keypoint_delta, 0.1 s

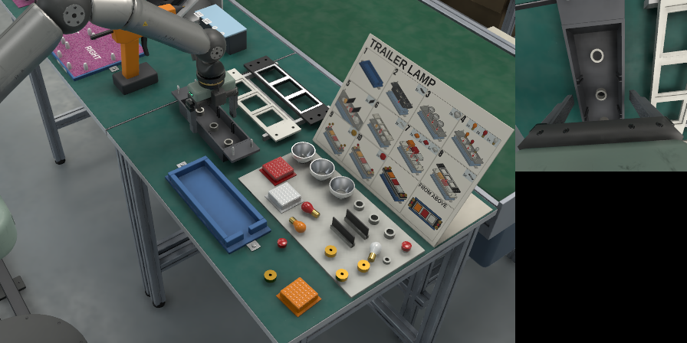R -104 1053 1250, 0 100 0, 85 0 53, 104. Base. Camera 1089, 1 70 71, 100 -1 0

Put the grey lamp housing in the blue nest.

R500500500529500518471500481
